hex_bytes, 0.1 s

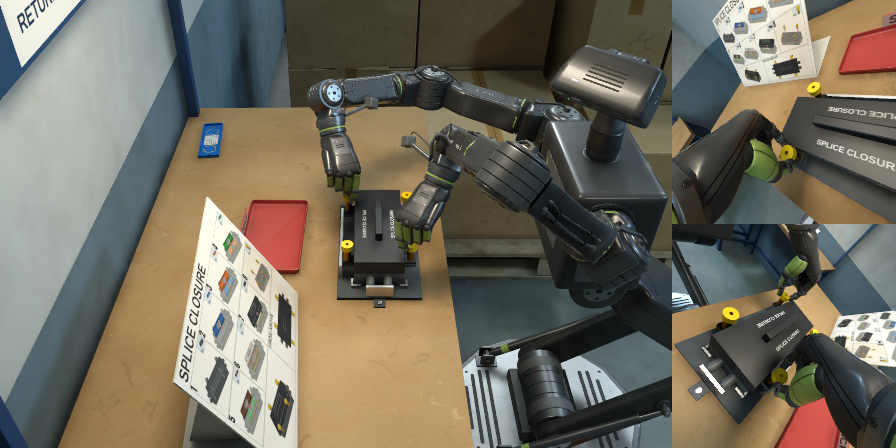R 6 903 1223, 0 100 0, 31 0 -95, 10, tips 15 30 124, 15 66 125, 7 45 62, -10 43 56, -22 41 51. L 131 902 1049, -1 100 1, 67 1 74, 10, tips 13 -30 125, 15 -63 125, 7 -45 62, -10 -43 56, -22 -41 51. Base. Camera 996, -2 63 78, 100 2 0

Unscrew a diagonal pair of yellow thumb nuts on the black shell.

8008008007F37F9762FFF8008008008008008008008008008008008008008008008007FF7FC80880075FFFF800800800800800800800800800800800800800800800800800800
